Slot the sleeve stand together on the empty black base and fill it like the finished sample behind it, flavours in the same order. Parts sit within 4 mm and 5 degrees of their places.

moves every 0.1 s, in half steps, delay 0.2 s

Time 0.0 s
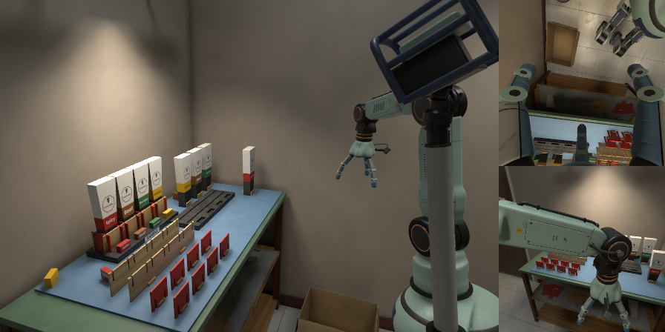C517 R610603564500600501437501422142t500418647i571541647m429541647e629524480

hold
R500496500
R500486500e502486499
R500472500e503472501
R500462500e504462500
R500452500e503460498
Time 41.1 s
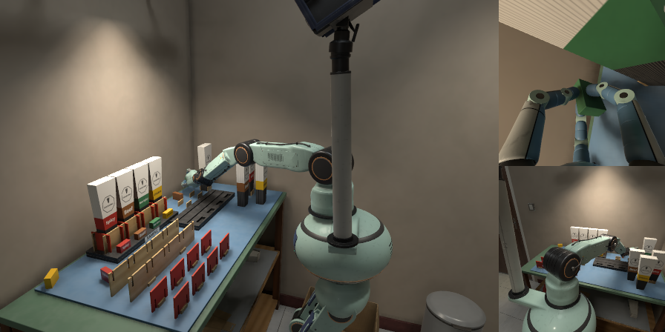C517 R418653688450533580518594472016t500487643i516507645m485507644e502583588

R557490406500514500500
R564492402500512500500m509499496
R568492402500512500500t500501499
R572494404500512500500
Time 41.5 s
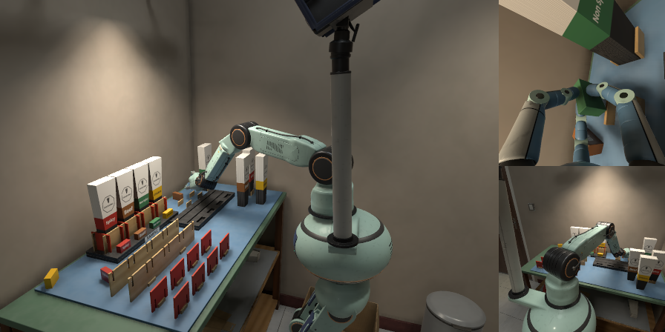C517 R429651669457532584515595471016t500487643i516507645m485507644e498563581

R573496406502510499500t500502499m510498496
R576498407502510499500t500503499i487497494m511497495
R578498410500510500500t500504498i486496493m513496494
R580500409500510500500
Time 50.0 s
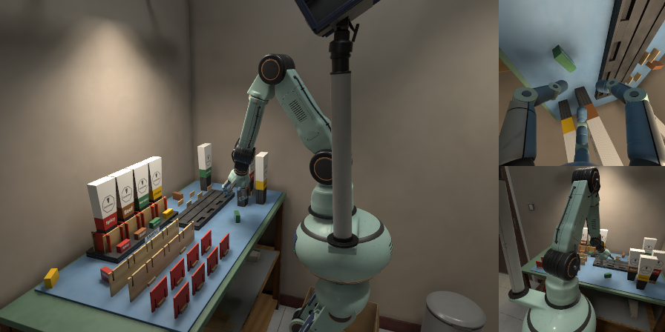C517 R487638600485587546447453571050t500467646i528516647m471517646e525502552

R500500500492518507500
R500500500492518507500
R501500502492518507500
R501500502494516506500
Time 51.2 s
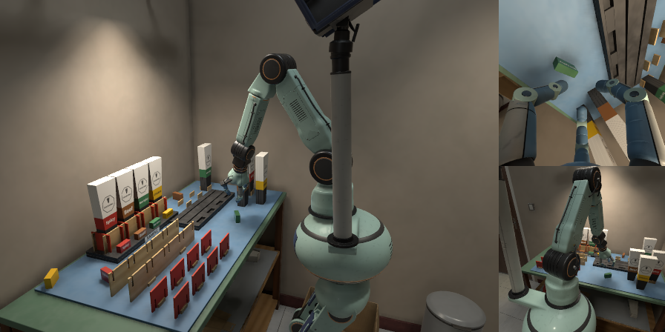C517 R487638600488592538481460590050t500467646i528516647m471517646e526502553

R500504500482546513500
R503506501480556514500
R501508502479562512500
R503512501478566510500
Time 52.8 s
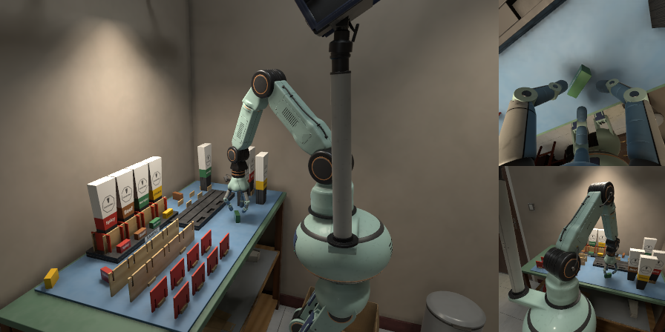C517 R490655601501600499598499519050t500467646i528516647m471516646e519516570

hold
R500502500t500505500i495497500m505497500
R500514500501500502500t500511500i490494500m510494500
R503528501501502502500t500511500i490494500m510494500
R503534501t500506500i495497500m505497500
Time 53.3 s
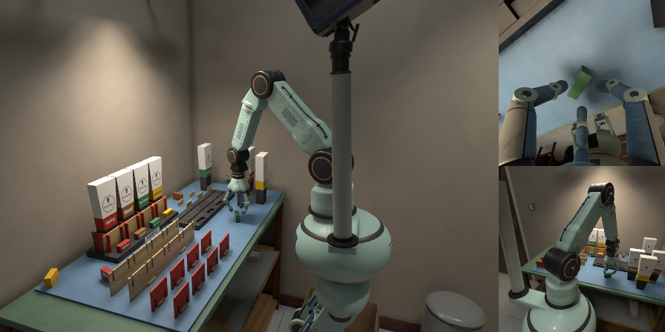C517 R490656601500600500598500520044t500470646i526515647m474515647e518517571

R500530500t500504499i494497498m506497498
R499518498t500506497i492495496m508495496
R500506500t500508497i491494496m508494496
Rt500509497
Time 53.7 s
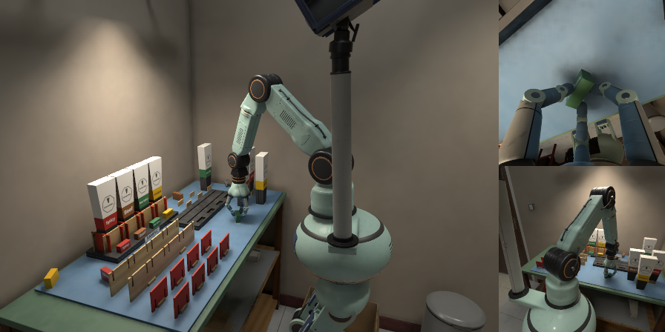C517 R490662601500600500598500519026t500478646i517511646m482511646e516521573

Rt500510496i495494497m505494497
Rt500511495i496493497m505493497
Rt500511496i492493496m509493496
Ri491493495m509493495
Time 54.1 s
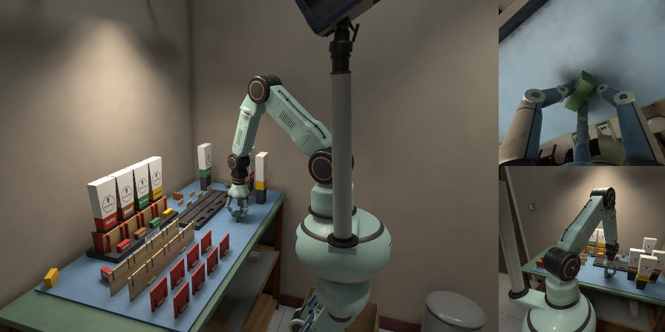C517 R490662601500600500598500519021t500478646i513510645m486510645e516521573

Rt500512495i491492495m509492495
Rt500514494i493491495
Ri492491495m508492495
R500498500t500515493i492491494m508491494
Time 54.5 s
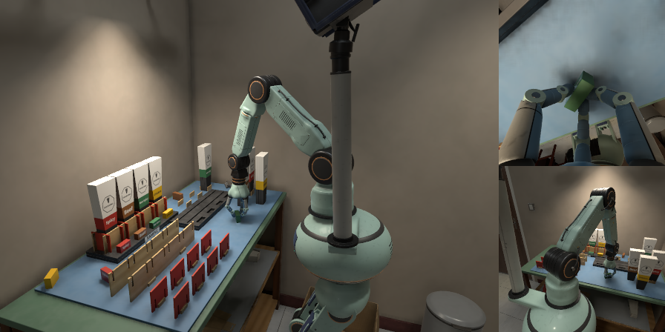C517 R490662601500600500598500519016t500478646i509509643m490509643e516521573

R500486500
R500466500500496500500
R493432504500480500500
R484406509500462500500
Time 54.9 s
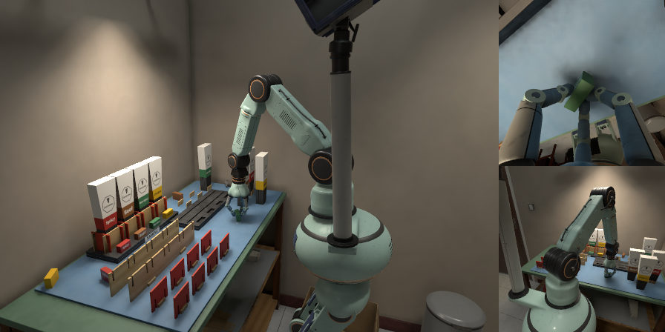C517 R490659601500600500598500520014t500479646i507509643m492509642e518518572

R474404515499446498500t500516493i495490495m505490495
R463420521499434498500
R457438529499428498500
R456452532498426497500
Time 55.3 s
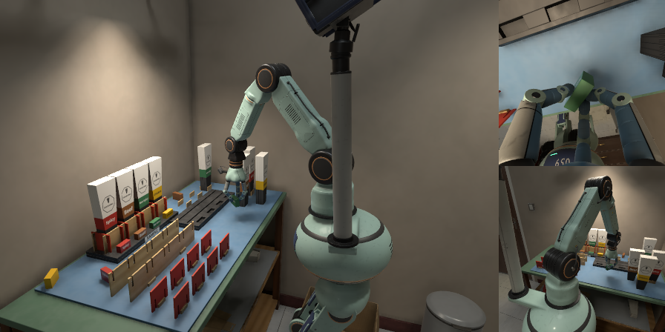C517 R485640604500600500584500555014t500479646i507509643m492509642e524509565

R459462533496426498500
R460466534497426499500i496489495m504489495
R462468538497424499500
R464474539497424499500
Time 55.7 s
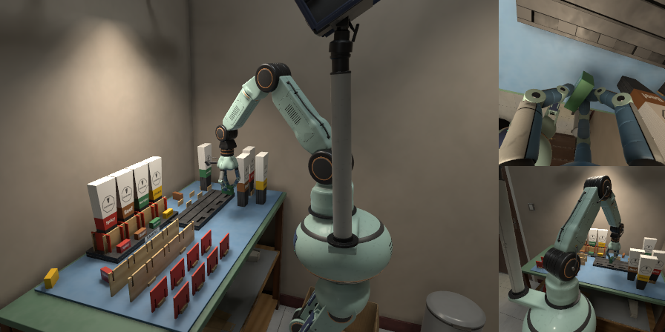C517 R476630611502600499542500591014t500478646i507509643m492509642e522510566

R468478541497426499500
R473482541497426499500
R476486539496432500500
R479490535496438500500i497488496
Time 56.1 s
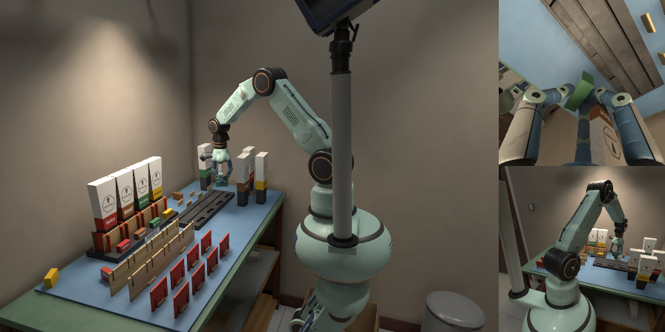C517 R469625620504600499488501599014t500478646i507509643m492509642e520515569

R484496532498444501500
R487500530498450501500t500515493i493491494m507491494
R491506528498454501500
R491510528498456501500
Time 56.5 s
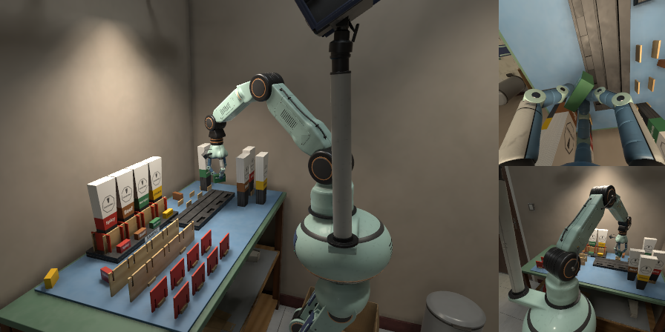C517 R466624627505600499448504585014t500478646i507509643m492509642e517520574

R492518527497456499500
R494530526497456499500
R496558530498450501500
R497582531498446501500
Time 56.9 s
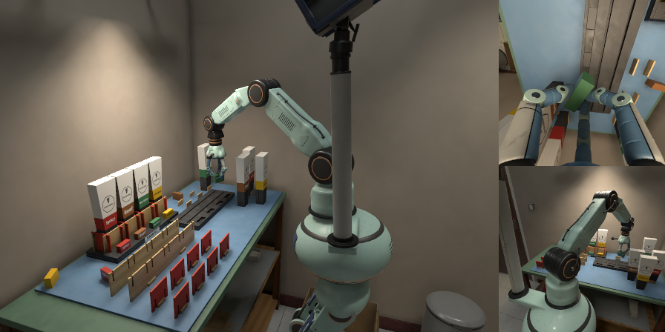C517 R464628633505600498423505563014t500478646i507509642m493509642e515526578

R498598524497454499500
R498596513498470501500
R500568504500484500500
R502536499
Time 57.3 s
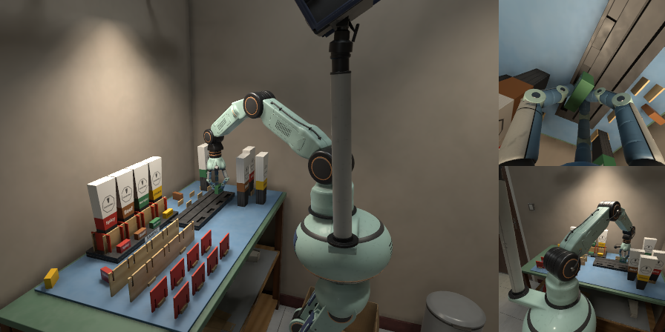C517 R463648638506600498406506535014t500478646i507509642m493509642e511539585

R501514497
hold
hold
R500512500516502496500
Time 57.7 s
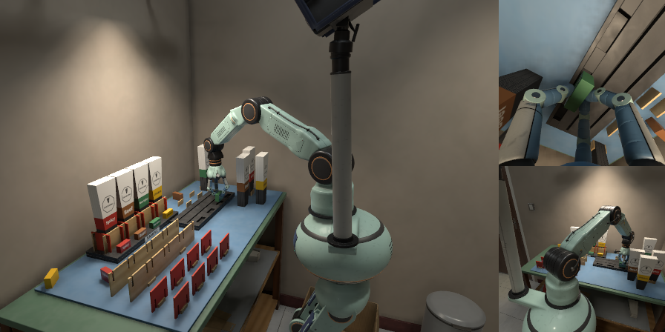C517 R464652638506600498406507532014t500478646i507509642m493509642e510542585

R500524500527500491500
R498522497519500494500
R498516497i495490495m506491495
R498512497502500499500
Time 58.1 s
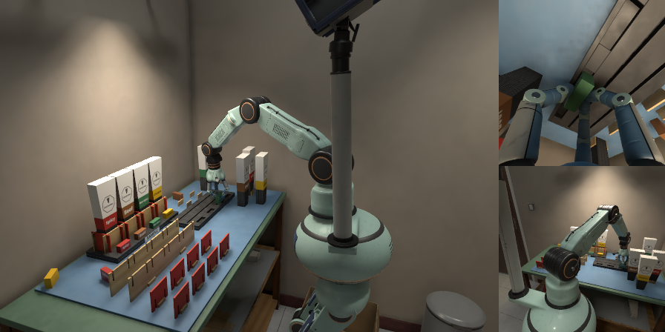C517 R464656638510599511406506534014t500478646i507509642m493509642e507542582

R497508495i494491495
R498506497495500503500
R499508503489500504500
R502510508482500505500
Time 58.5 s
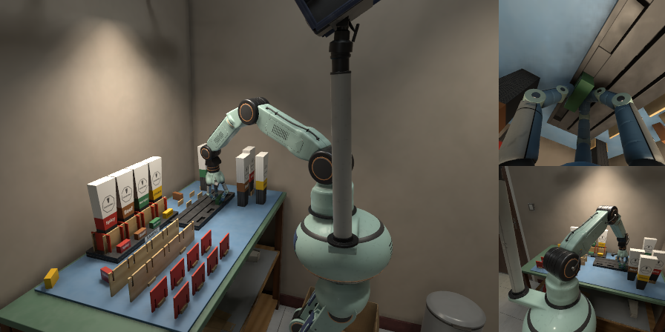C517 R463658637510599510406506533013t500478646i506509642m493509642e507543583

R502512508481500506500
R501508506487500505500
hold
hold
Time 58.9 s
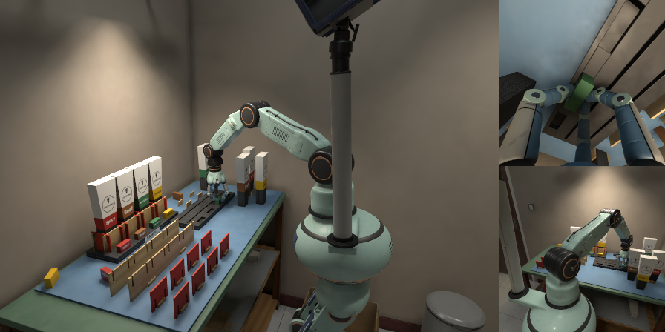C517 R464660638506600498406507533013t500478646i507509642m493509642e508547587

Ri494493495m506493495
Rt500510495i499496498m501496498
Rt500501499i509502503m491501503
Rt500494501i516506505m484505505
Rt500493501i517506505m483506505
Rt500494501i513503503m486504503
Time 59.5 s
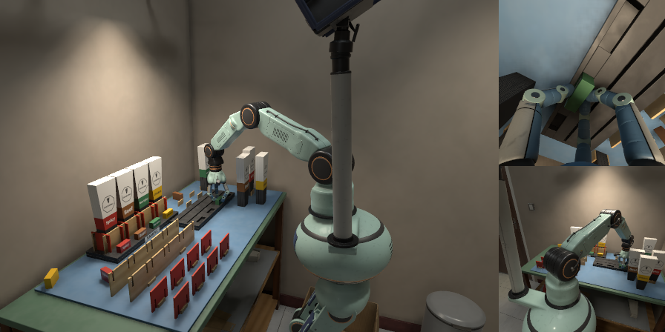C517 R464660638506600498406507533019t500477646i510511643m490510643e509547587

Rt500498500i505500501m494501501
Ri501499500m499499500
hold
hold
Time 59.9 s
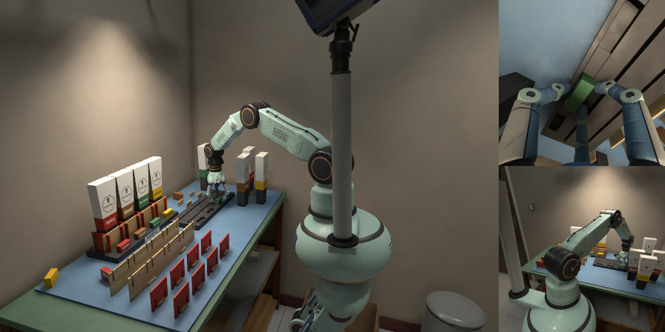C517 R464660638506600498406506533041t500472647i525514647m475514647e509547587

R500470500t500494500i505503500m496503500
R500442500500502500500
R498446501502512503500
R497468499503524505500m498501500
R494482501504530507500
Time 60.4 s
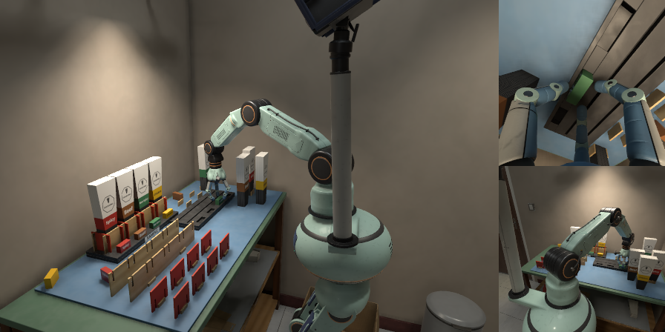C517 R464652638506600499406506534050t500467647i528516647m472516647e510541585

R490486503504532507500
R487486505505536509500
R483486507505542509500
R479486507504550511500
